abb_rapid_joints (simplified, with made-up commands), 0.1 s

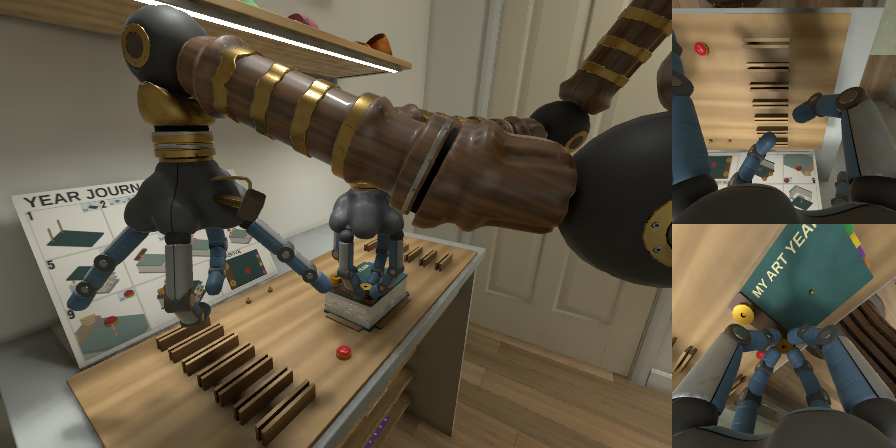R joints 20 28 -79 92 27 -97 -118, 517 74 893, -1 0 -100, -100 2 1, 20, tips 0 -20 179, 20 0 178, 0 20 179, -20 0 179. L joints -18 11 33 103 -7 -112 -62, 586 334 956, -1 0 -100, -71 71 1, 38, tips 0 29 163, 146 0 158, 0 -29 163, -146 0 157. Torso joints 578. Base. Camera 249 504 1168, 59 -75 -30, -79 -61 -1
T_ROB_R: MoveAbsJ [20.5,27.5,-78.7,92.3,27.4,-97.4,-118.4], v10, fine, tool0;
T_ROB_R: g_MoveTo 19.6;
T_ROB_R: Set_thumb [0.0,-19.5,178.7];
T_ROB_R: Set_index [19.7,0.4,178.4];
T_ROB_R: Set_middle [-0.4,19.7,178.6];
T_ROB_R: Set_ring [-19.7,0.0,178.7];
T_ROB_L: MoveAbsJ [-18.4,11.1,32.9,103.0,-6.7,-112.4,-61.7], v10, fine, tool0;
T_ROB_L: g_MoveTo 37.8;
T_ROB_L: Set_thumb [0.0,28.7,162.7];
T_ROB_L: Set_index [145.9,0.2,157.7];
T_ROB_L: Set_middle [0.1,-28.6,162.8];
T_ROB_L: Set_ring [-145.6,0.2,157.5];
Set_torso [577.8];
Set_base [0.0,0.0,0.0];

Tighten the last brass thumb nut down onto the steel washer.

T_ROB_R: MoveAbsJ [19.0,24.3,-74.2,92.5,23.5,-98.6,-103.4], v200, fine, tool0;
T_ROB_R: g_MoveTo 4.9;
T_ROB_R: Set_thumb [0.0,-10.6,173.9];
T_ROB_R: Set_index [7.8,-0.2,171.9];
T_ROB_R: Set_middle [0.6,5.7,171.6];
T_ROB_R: Set_ring [-7.1,0.4,172.2];
T_ROB_L: g_MoveTo 37.5;
T_ROB_L: Set_thumb [0.0,28.8,162.6];
T_ROB_L: Set_index [145.8,0.2,157.7];
T_ROB_L: Set_middle [0.1,-28.8,162.7];
T_ROB_L: Set_ring [-145.7,0.2,157.4];
Set_base [0.1,0.1,0.0];
